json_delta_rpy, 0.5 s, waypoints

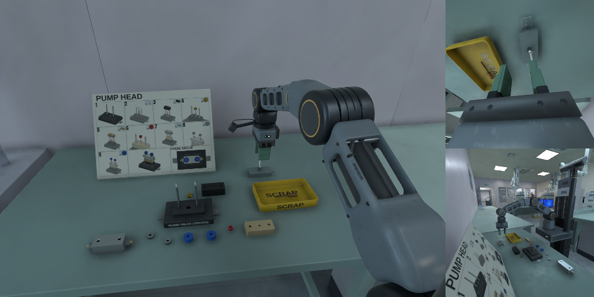R 651 94 103, 0 0 -100, 100 6 0, 36. Base. Camera -86 253 544, 87 -3 -49, -5 -100 -2

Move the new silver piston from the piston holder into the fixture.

{"arm": {"position": {"x": 21.3, "y": 3.6, "z": -4.6}, "rotation": {"roll": 0.0, "pitch": -0.4, "yaw": -0.6}}, "base": {"forward": 0.2, "left": 0.0, "turn_left": 0.0}}
